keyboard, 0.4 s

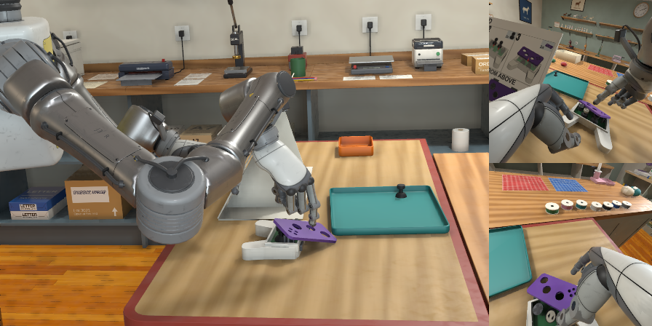R 75 462 1337, 6 91 42, 59 31 -75, 51, tips 11 4 134, 16 97 135, 7 47 80, -11 43 71. L -69 449 1429, 38 69 -62, -86 0 -52, 16, tips 15 -28 134, 16 -74 136, 7 -47 80, -11 -43 72. Base. Camera 553, -2 26 96, 100 6 0

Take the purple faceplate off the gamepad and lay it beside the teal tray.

R> d17 f15 w8 k4 e8 j7
